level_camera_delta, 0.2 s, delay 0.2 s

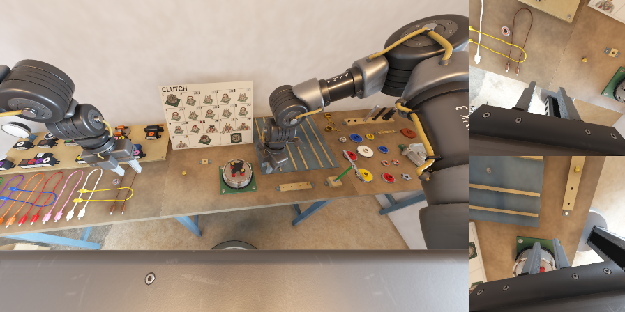R 129 529 326, 0 100 0, 45 0 -89, 24. L -345 444 262, 0 100 0, 98 0 22, 43. Base. Head 0 54. Camera 637, 0 81 58, 100 0 0

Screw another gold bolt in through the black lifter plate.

R578521485500401500500 L500499500 B500500500
